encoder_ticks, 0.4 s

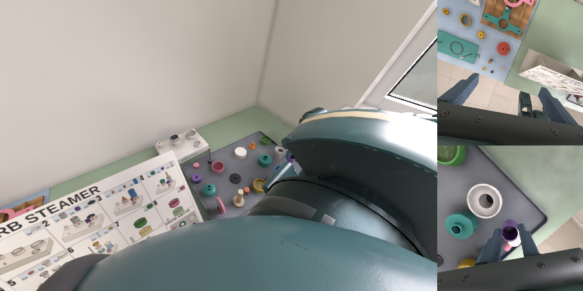R joints 90 121 -116 108 -99 65 -146, 170 -579 78, 1 -1 -100, -70 -71 0, 31. L joints -25 130 36 88 126 -95 21, 437 367 434, 0 0 -100, 0 -100 0, 110. Torso joints 447. Base. Head -43 46. Camera 88 -55 576, 51 -48 -72, -68 -73 0
3074,3426,728,3277,918,2785,385,31,1762,3529,2460,3050,3478,968,2286,110,447,0,0,2048,1560,2568

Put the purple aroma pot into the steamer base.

3094,3333,770,3382,904,2864,580,23,1762,3531,2461,3047,3479,966,2285,110,446,0,0,2048,1560,2568
